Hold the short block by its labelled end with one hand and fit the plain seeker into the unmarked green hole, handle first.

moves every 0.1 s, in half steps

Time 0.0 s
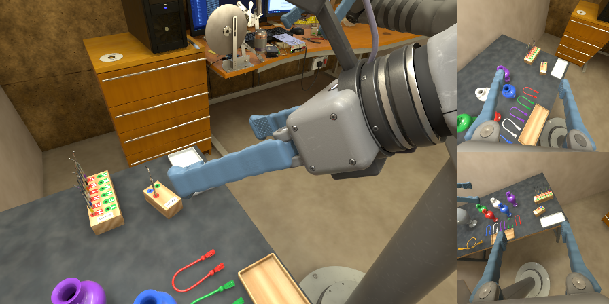C541 R534542399430561463463512592124e602551487 L493550308434561544561510578124e560544207

R500500500500500500460 L500500500500500500460
R492510498500498500460 L498510504
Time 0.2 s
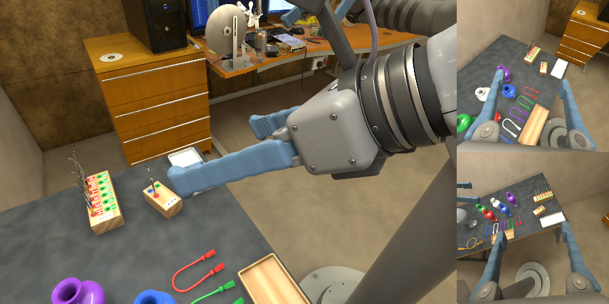C541 R534542399430561463463512592124e602551487 L493550308434561544561510578124e560544207

R475524495501494502460 L493526512500502500500
R453544490501490502460 L486550523502504499500
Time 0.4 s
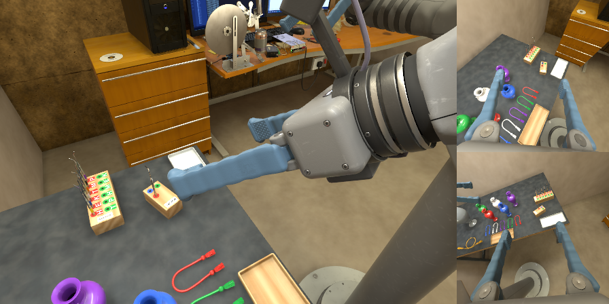C541 R532545398431561462461512591090e602553486 L493552309435561544562510578119e560544207

R431564485501486504460 L479572533503504498500e492514505
R417578482502484506462 L476586540503504498500e478544514
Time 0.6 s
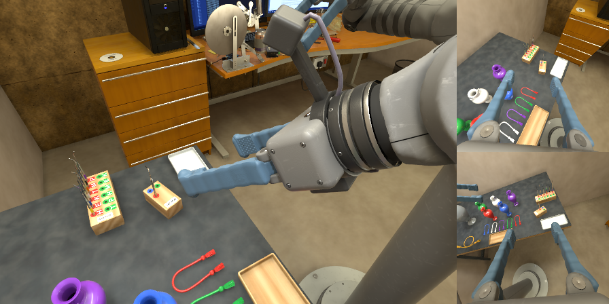C541 R526551397432561459457511589084e601557485 L491559312436562545563509577084e559544207

R411586481502482506500 L474592545504506499500
R410586482502482506500 L474594548504506499500
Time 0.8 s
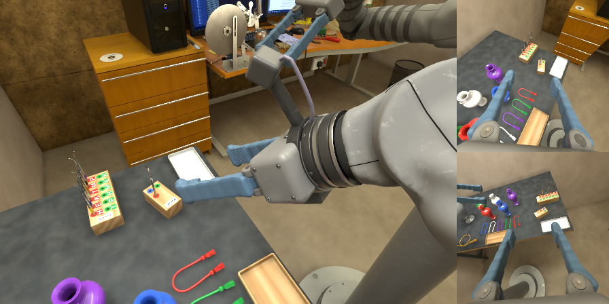C541 R518558395433560456451510587084e600563483 L488567316437561548564507576084e556550209

R410586482502482506500 L474596545504506499500
R410586482502482506500 L473594544503506498500
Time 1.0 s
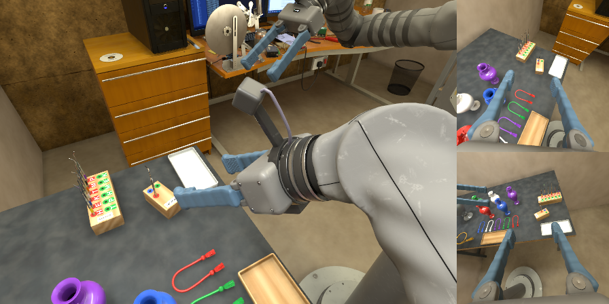C541 R510566394435559452446509584084e598569481 L486575320438561549566506575084e554558211

R410586482502482506500 L473594544503506498500
R410586482502482506500 L473594544503506498500
